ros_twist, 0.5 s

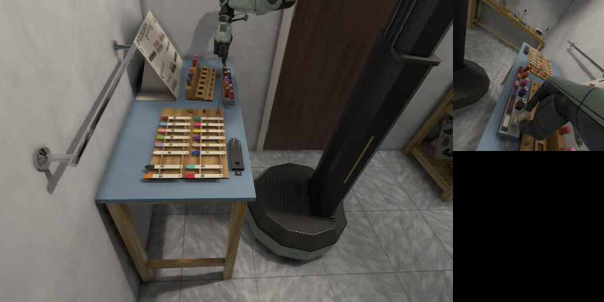R 536 -303 861, 0 0 -100, 1 100 0, 11, tips 20 35 149, 20 78 150, 8 52 89, -13 48 80. Base. Camera 328 937 1415, 9 -71 -69, -98 -18 6

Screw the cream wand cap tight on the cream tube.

twist: {linear: {x: -0.001, y: -0.001, z: -0.003}, angular: {x: 0.00, y: 0.00, z: -0.24}}
gripper: {position: 0.003}
thumb: {thumb_x: 0.000, thumb_y: 0.009, thumb_z: 0.000}
index: {index_x: 0.003, index_y: -0.015, index_z: -0.001}
middle: {middle_x: 0.000, middle_y: 0.000, middle_z: 0.000}
ring: {ring_x: 0.000, ring_y: 0.000, ring_z: 0.000}
cmd_vel: {linear: {x: 0.000, y: 0.000}, angular: {z: 0.000}}
